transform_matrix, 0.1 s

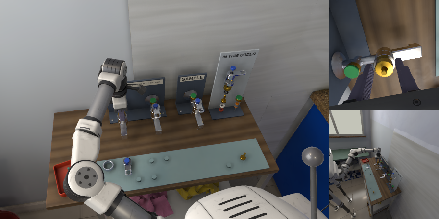R 789 69 108, 0 -1 -100, -99 14 -1, 38. Base. Camera 116 164 924, 60 -24 -76, -34 -94 3
matrix: -0.142 -0.990 0.005 0.789 -0.990 0.142 -0.011 0.069 0.010 -0.006 -1.000 0.108; gripper: 0.038
base: 0.000 0.000 0.000

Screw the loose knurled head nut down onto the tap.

matrix: 0.356 -0.935 0.001 0.789 -0.935 -0.356 -0.010 0.069 0.009 0.002 -1.000 0.109
